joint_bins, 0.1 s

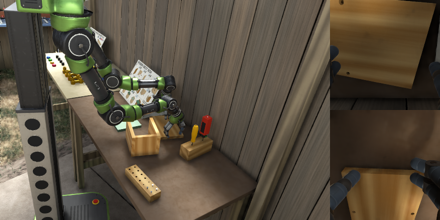R joints -23 19 72 -7 -51 -163, 613 3 903, -1 7 -100, -98 -17 -1, 69, tips 0 -44 146, 12 43 146, -12 42 146. L joints -4 23 70 -30 -95 -87, 606 219 917, 1 -17 -99, -3 99 -17, 125, tips 0 72 145, 12 -70 147, -12 -70 147. Torso joints 758. Base. Camera 137 -1235 1781, 27 83 -48, 96 -25 11

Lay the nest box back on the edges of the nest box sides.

128 128 125 128 130 128 140 128 128 128 128 128 128 128 128 128 128 128 126 128 130 129 253 128 128 128 128 128 128 128 128 128 128 128 128 128
